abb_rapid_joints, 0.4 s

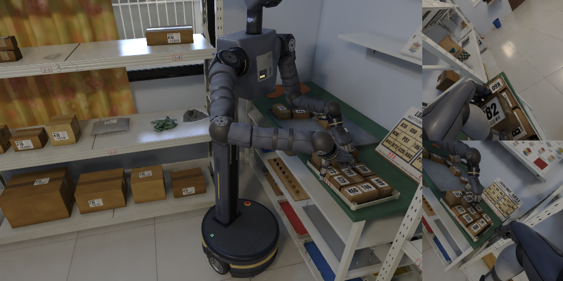R joints 56 49 -60 85 104 -61 -56, 559 -195 296, 3 13 -99, 23 96 14, 96, tips 15 -12 123, 21 106 124, 4 106 125, -13 107 122, -28 104 102. L joints 6 21 -24 109 22 -68 -1, 468 124 160, 0 1 -100, -86 51 1, 68, tips 15 -3 125, 21 -86 125, 4 -87 125, -12 -86 122, -27 -89 109. Torso joints 923. Base. Camera 807 -1077 940, -60 61 -52, 73 68 -4
T_ROB_R: MoveAbsJ [55.6,48.9,-60.3,84.5,104.1,-61.4,-56.3], vmax, fine, tool0;
T_ROB_R: g_MoveTo 96.0;
T_ROB_R: Set_thumb [15.0,-12.1,123.0];
T_ROB_R: Set_index [21.1,105.7,124.2];
T_ROB_R: Set_middle [4.0,106.4,125.3];
T_ROB_R: Set_ring [-12.5,106.7,121.6];
T_ROB_R: Set_little [-28.2,104.4,102.2];
T_ROB_L: MoveAbsJ [5.6,20.7,-24.4,109.4,22.2,-68.1,-1.1], vmax, fine, tool0;
T_ROB_L: g_MoveTo 68.3;
T_ROB_L: Set_thumb [15.1,-3.3,124.6];
T_ROB_L: Set_index [21.1,-86.5,125.5];
T_ROB_L: Set_middle [4.2,-86.6,125.4];
T_ROB_L: Set_ring [-12.3,-86.0,122.0];
T_ROB_L: Set_little [-27.0,-88.7,109.3];
Set_torso [922.6];
Set_base [0.0,0.0,0.0];

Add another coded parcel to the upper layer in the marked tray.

T_ROB_R: Set_thumb [14.9,-12.0,123.1];
T_ROB_R: Set_index [21.1,105.6,124.3];
T_ROB_R: Set_ring [-12.6,106.7,121.6];
T_ROB_R: Set_little [-28.2,104.3,102.2];
T_ROB_L: MoveAbsJ [5.4,21.3,-24.4,108.3,23.8,-66.3,-2.6], vmax, fine, tool0;
T_ROB_L: g_MoveTo 53.8;
T_ROB_L: Set_thumb [15.4,-18.9,124.4];
T_ROB_L: Set_index [20.8,-78.5,125.3];
T_ROB_L: Set_middle [4.6,-82.6,124.5];
T_ROB_L: Set_ring [-12.2,-83.9,122.0];
T_ROB_L: Set_little [-27.2,-90.1,108.8];
